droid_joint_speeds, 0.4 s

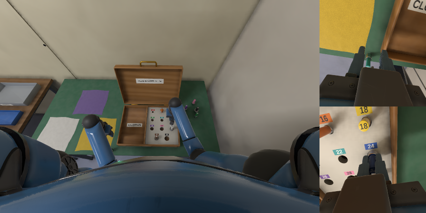R joints -18 6 93 0 -99 18, 454 -92 61, 0 0 -100, 0 -100 0, 15. L joints 27 -13 123 0 -110 -28, 315 336 117, 0 -1 -100, -1 -100 1, 35. Torso joints 815. Base. Head 0 60. Camera 97 0 874, 50 0 -87, 0 -100 0

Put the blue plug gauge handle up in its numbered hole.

[0.00, 0.00, -0.08, 0.00, 0.07, 0.00, 1.00, 0.00, 0.00, 0.00, 0.00, 0.00, 0.00, 0.63, 0.000, 0.000, 0.000, 0.000, 0.00, 0.00]
